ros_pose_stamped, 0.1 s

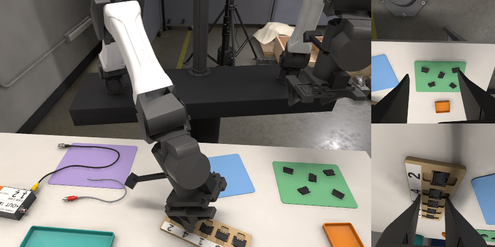R 537 -83 19, 30 41 -86, -88 47 -9, 38. L 333 213 168, 3 1 -100, 4 100 1, 75. Camera 813 -111 513, -77 5 -64, 7 100 -1
right_pose: {position: {x: 0.5369, y: -0.0832, z: 0.0191}, orientation: {x: -0.504, y: 0.823, z: 0.097, w: 0.244}}
right_gripper: {position: 0.0383}
left_pose: {position: {x: 0.3331, y: 0.2130, z: 0.1678}, orientation: {x: 0.019, y: 1.000, z: 0.005, w: 0.016}}
left_gripper: {position: 0.0750}

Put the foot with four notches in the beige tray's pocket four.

right_pose: {position: {x: 0.5483, y: -0.0651, z: 0.0191}, orientation: {x: -0.500, y: 0.825, z: 0.095, w: 0.245}}
